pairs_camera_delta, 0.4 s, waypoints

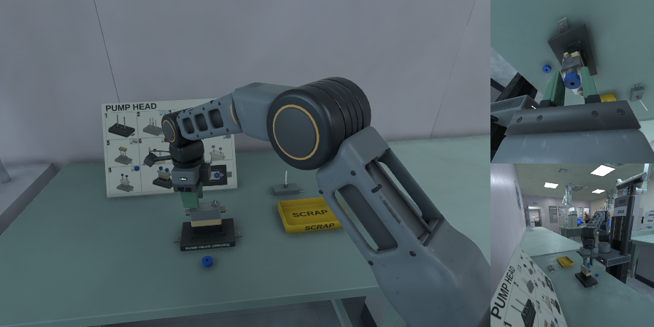R -129 85 694, 2 87 49, 10 -49 87, 30. Base. Camera 544, -2 -87 -49

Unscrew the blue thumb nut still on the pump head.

position x=+0 y=+0 z=+0 rotation rx=+0.4 ry=+14.0 rz=+7.9 | base forward=+0 left=+0 turn_left=+0.0
